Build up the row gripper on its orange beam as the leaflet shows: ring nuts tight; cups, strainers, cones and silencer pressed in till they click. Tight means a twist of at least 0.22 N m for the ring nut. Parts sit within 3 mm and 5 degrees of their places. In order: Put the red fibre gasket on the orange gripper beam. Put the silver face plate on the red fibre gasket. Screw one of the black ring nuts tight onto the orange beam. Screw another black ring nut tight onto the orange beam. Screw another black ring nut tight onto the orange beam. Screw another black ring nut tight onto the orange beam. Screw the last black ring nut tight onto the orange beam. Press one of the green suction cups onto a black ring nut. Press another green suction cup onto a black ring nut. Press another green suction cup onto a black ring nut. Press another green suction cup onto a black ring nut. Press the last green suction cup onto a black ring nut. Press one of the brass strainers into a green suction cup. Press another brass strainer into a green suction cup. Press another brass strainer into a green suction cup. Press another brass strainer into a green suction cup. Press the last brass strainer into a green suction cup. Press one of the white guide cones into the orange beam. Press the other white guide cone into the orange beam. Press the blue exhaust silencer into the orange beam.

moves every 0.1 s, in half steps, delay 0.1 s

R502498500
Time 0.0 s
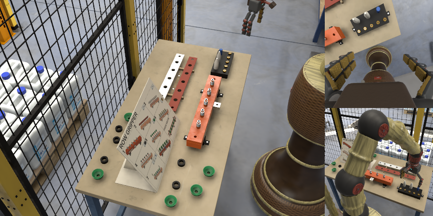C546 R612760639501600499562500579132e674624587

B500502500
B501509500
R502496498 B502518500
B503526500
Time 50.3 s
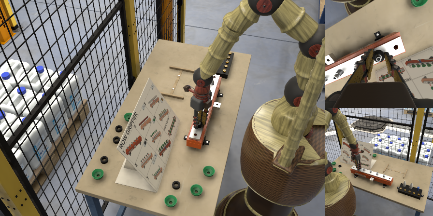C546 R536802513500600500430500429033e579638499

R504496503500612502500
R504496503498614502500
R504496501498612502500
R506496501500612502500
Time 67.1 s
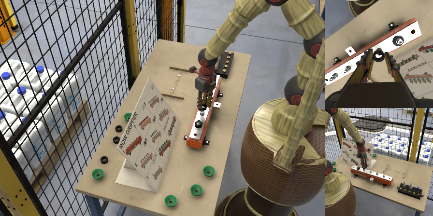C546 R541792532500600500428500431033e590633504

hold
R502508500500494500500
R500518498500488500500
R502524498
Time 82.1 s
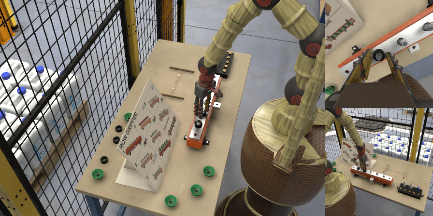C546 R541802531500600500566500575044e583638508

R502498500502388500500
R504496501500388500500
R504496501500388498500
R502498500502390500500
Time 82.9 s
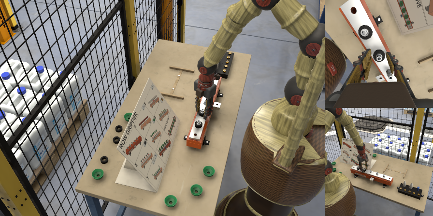C546 R541802531500600500421500562044e583638508

R504498501502388500500
R504496501500390500500
R502496500500390500500
R502498500502392500500
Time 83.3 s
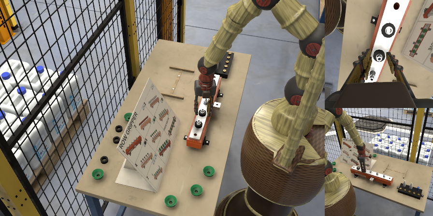C546 R541802531500600500401500486044e583638508

R502498500502406500500
R504496499500428500478
R502496500500460500500
R502498500500486500500
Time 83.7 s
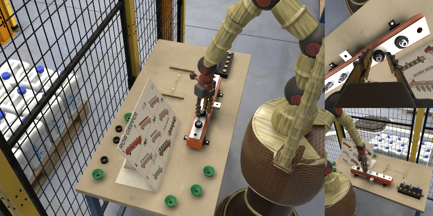C546 R541802531500600500428500431044e583638508

R502498500
R504496501500500500500
R504496501
hold
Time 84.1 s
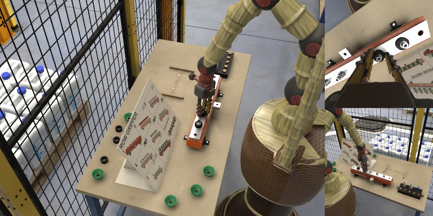C546 R541802531500600500429500429035e583639508

hold
hold
hold
R502498500500504500500
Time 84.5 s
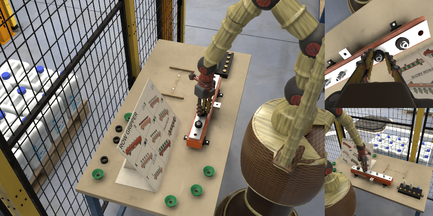C546 R541802531500600500429500429034e583639508

R502498500500526500500
R502498500500554500500
R502498500500582500500
R502498500500602502500
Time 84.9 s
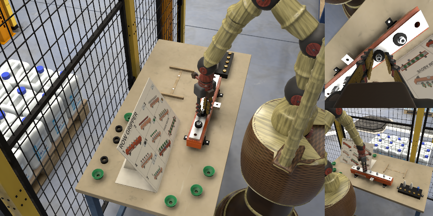C546 R541802531500600500413500450034e583639508

R504498501500610502500
R504498501498612502500
R504498501498612502500
R504498501498612502500
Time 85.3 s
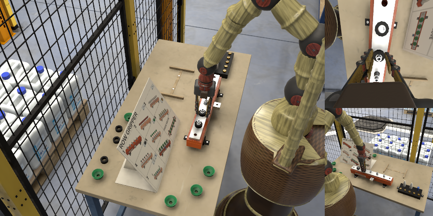C546 R541802531500600500404500527034e583639508

R504498501500612502500
R504498501500612502500
R504498501500612502500
R504498501500612502500
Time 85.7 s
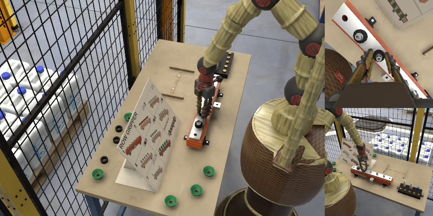C546 R541802531500600500454500589033e583639508

R504498499500612502500
R504498499500610500500
R504498499498610500500
R504498499498612502500
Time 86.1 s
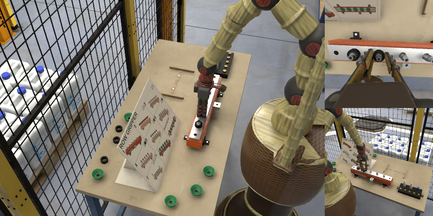C546 R541802531500600500532499595033e583639508

R504498499498612502500
R504498499498612502500
R504498499498612500500
R502496500498612500500
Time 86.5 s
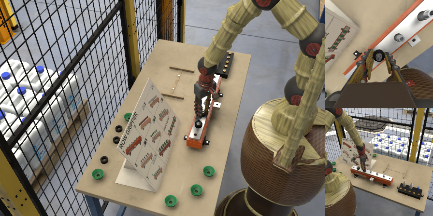C546 R541802531500600500591500542033e583639508

R502496500498612502500
R504496501500612502500
R504496501500610502500
R504496501500610502500
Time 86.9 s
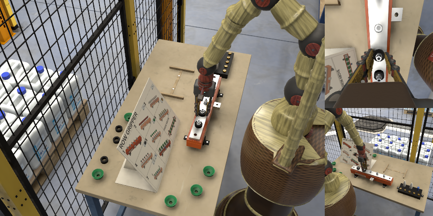C546 R541802531501600500593499463032e582639508

R504496501500612502500
R504496501500612502500
R506496501500612502500
R506496501500608502500
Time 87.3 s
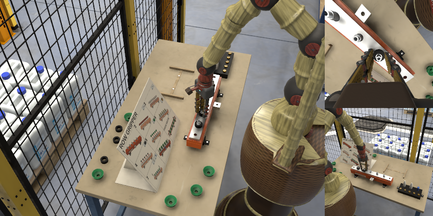C546 R541802531501600500537500407032e582639508

R506496499500594502500
R506496499500574502500
R506496499500542500500
hold
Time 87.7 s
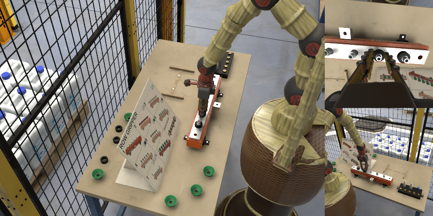C546 R541802531500600500477500403032e583639508

R504496499500502500500
hold
hold
R504496499500498500511
hold
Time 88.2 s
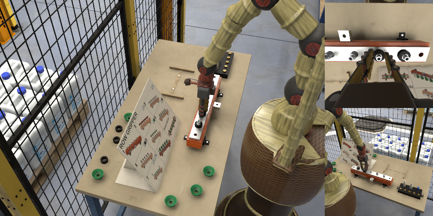C546 R541802531500600500474500404032e583639508

hold
hold
hold
hold
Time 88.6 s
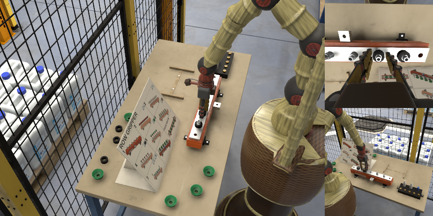C546 R541802531500600500474500403043e583639508

R502498502500496500500
R502498502500472500500
R504498501502444500500
R504498499502414500500
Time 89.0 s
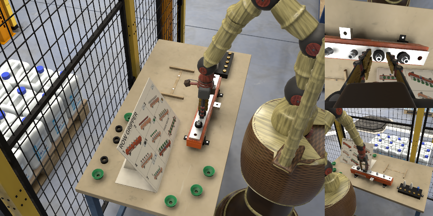C546 R541802531500600500488500401044e583639508

R504496499500394500500
R502496500500386500500
R502498502500384500500
R502498500502384498500
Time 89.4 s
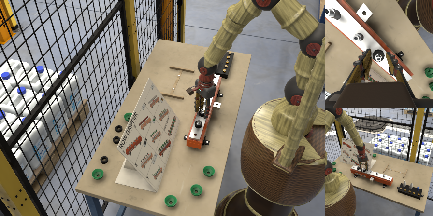C546 R541802531500600500559500419044e583639508

R502496500502384498500
R502496500500384500500
R504498501500384500500
R504498501500384500500
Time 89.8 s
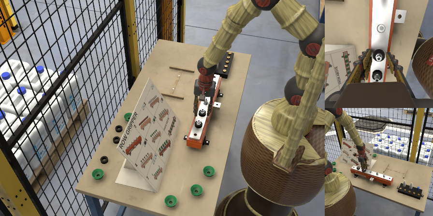C546 R541802531500600500600500491044e583639508

R504498501500388500500
R502496500500404500500
R502498500502424500479
R502498500502456500500
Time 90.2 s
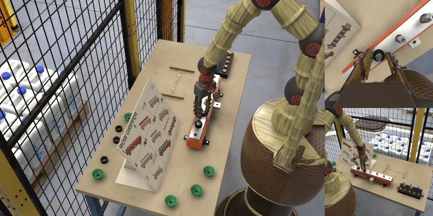C546 R541802531500600500583500556044e583639508

hold
hold
hold
hold
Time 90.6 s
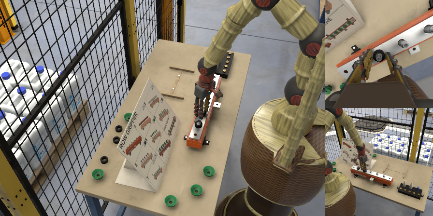C546 R541802531500600500571500571038e582639508

hold
hold
hold
hold
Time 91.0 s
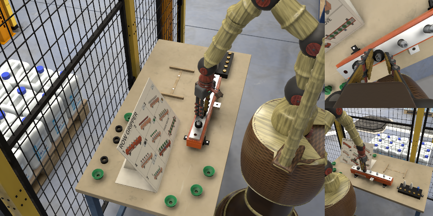C546 R541802531500600500571500571033e582639508

R502496498500504500500
R502496498498528500500
R502496498498556500500
R502496498498586502500
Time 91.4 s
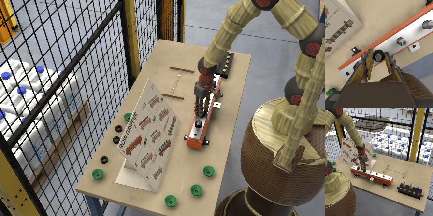C546 R541802531500600500580500561033e582639508

R502496498500606502500
R502496500500616502500
R502496500498618502500
R502496500498616502500
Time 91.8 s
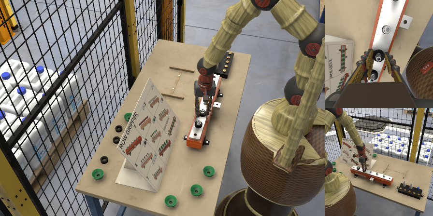C546 R541802531501600501599499489033e582639508

R502496500500616502500
R502496500500616502500
R502496500500614502500
R504496501500598502500
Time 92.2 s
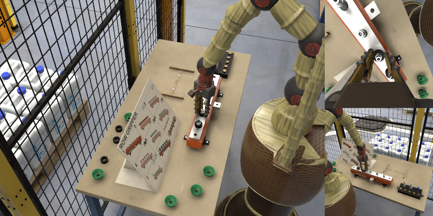C546 R541802531501600500558499419033e582639508

R504496501500578502500
R508496501502546500500
hold
hold
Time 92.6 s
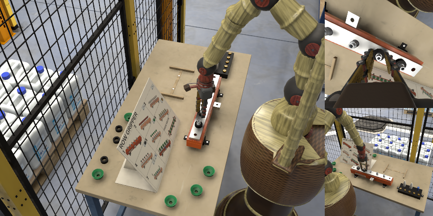C546 R540802531500600500518500402032e582639508

hold
R508496499500504498520
hold
hold
hold
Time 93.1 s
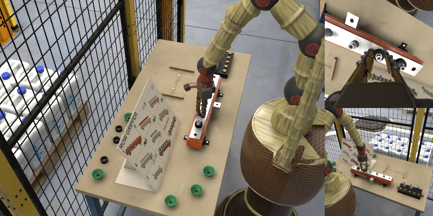C546 R541802531500600500516500401035e582639508

hold
R502498500500500500500
hold
hold
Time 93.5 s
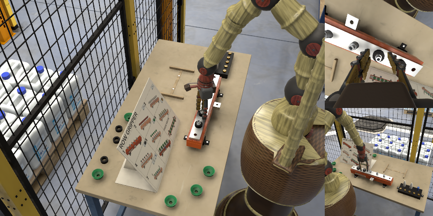C546 R541802531500600500516500401052e582639508

R504488501
R504470501
R497446504500498500500
R493424507500496500500
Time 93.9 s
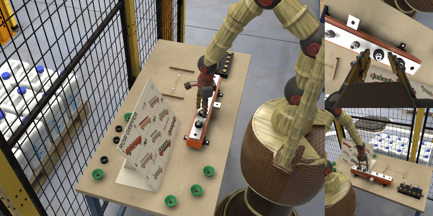C546 R541799531500600500516500401052e584637507

R477420519500488500500
R455430534500478500500
R435454547500470500503
R421478556500466500500
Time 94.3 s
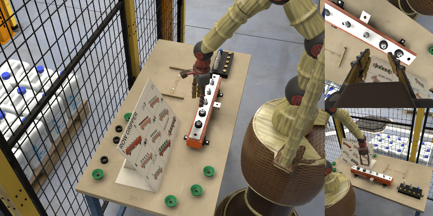C546 R534784536500600501527501404052e591631504

R419498559500464498500
R419506561500462500500
R419510561500460502500
R419510559502460502500
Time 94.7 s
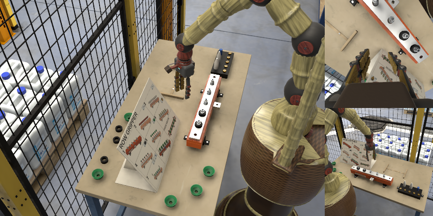C546 R516784549501600500552499414055e580637511

R414512563502460502500
R406514568502458502500
R399518573502454502500
R393518574502450502500
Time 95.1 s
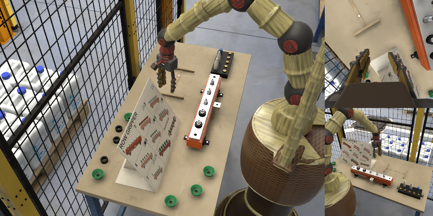C546 R497788562501600499575499434055e566647520

R390518567502448502500
R390520553502444502500
R393520527502442502500
R397520500502440502500
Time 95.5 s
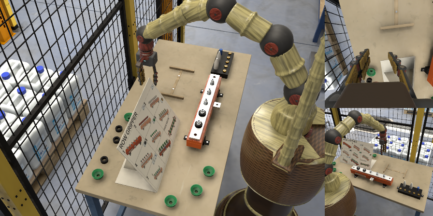C546 R473793575501600499595498468055e551663529

R404520466501438504500
R414522433501438504500
R428522407502442502500
R439520388502444502500
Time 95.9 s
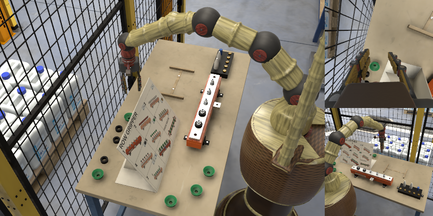C546 R453798566501600499599499512055e539677527

R448518382502448502500
R456516385500454502500
R464512400500460502500
R471510417500468502500
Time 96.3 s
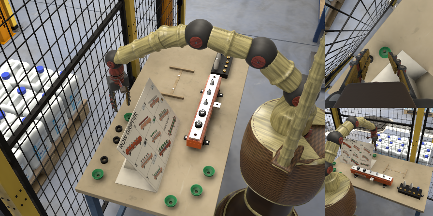C546 R442803543501600501589499546055e532681515

R480508439498476502500
R488504458498484502500
R495498477498490502500
hold
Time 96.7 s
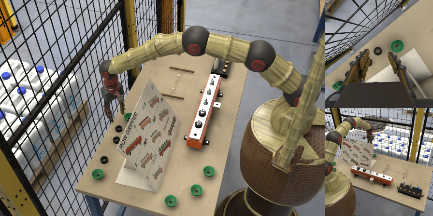C546 R438805531500600500580500560055e529684508

R502496498500500500500
hold
hold
R506512499500508500500
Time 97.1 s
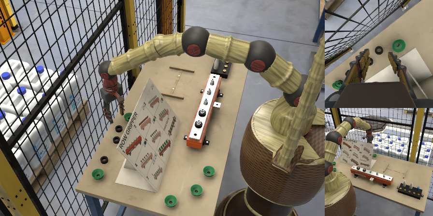C546 R437805530500600500579500561055e528684508

R509530495500514500500
R511548491500516500500
R507552493500516502500
R507554495500510502500
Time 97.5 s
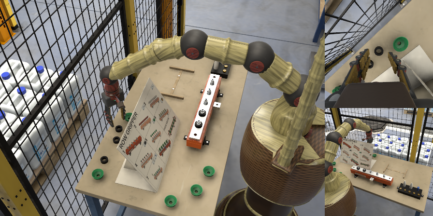C546 R439813529501600500585499553055e527687507

R504552499500504502500
R504544499
R502528500
R504510501
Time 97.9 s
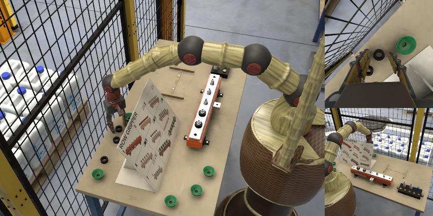C546 R439824528500600500587500550055e525694508

R504500501
hold
R504496501500500500467
hold
